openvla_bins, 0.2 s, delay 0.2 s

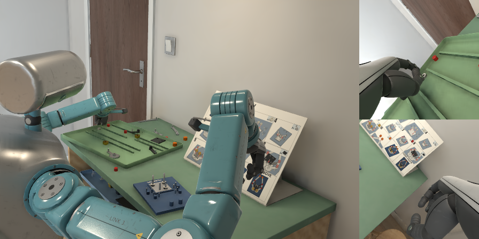R 147 142 795, -4 95 30, 67 -20 72, 8, tips 18 30 107, 18 63 108, 6 43 74. L -363 47 1631, -15 87 47, 46 48 -75, 0, tips 33 -78 94, 28 -110 121, 6 -40 64. Base. Camera 574, 5 -95 -30

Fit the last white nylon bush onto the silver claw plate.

128 128 128 128 128 128 21 128 128 128 128 128 128 128 128 128 128 133 130 128 128 128 0 128 128 128 128 128 128 128 128 128 128 128 128
